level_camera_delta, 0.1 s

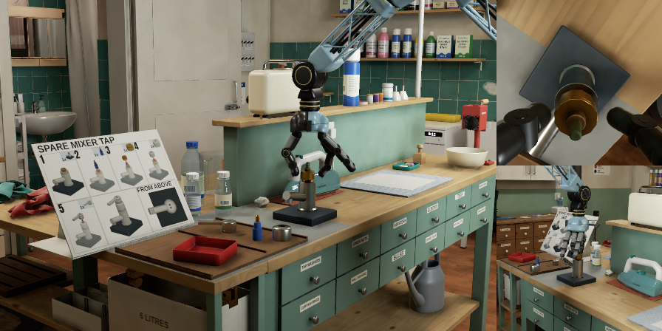R 180 334 1858, 0 100 0, 99 0 -11, 54, tips 0 -40 176, 30 125 157, 0 38 178, -30 124 157. Camera 482, 0 17 99, 100 0 0

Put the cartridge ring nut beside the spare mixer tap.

R500500500500500500494t500504500i500500500m500496500r500499500
